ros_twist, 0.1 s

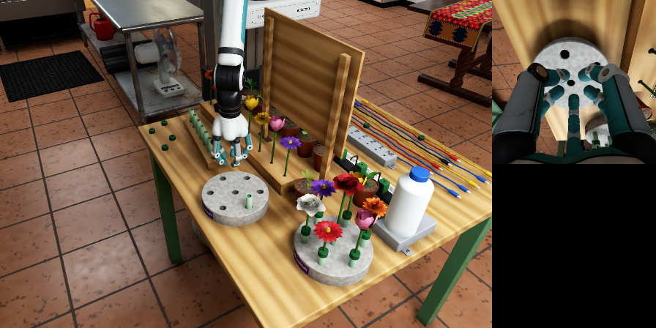R 510 -354 930, 1 0 -100, 87 50 1, 31, tips 0 -23 147, 23 -8 146, 14 19 146, -14 19 147, -22 -7 146. Base. Camera 1276 -750 1578, -68 40 -61, 50 87 1

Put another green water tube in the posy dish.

twist: {linear: {x: -0.241, y: 0.019, z: 0.000}, angular: {x: 0.02, y: 0.01, z: 0.05}}
gripper: {position: 0.031}
thumb: {thumb_x: 0.000, thumb_y: 0.000, thumb_z: 0.000}
index: {index_x: 0.000, index_y: 0.000, index_z: 0.000}
middle: {middle_x: 0.000, middle_y: 0.000, middle_z: 0.000}
ring: {ring_x: 0.000, ring_y: 0.000, ring_z: 0.000}
little: {little_x: 0.000, little_y: 0.000, little_z: 0.000}
cmd_vel: {linear: {x: 0.000, y: 0.000}, angular: {z: 0.00}}
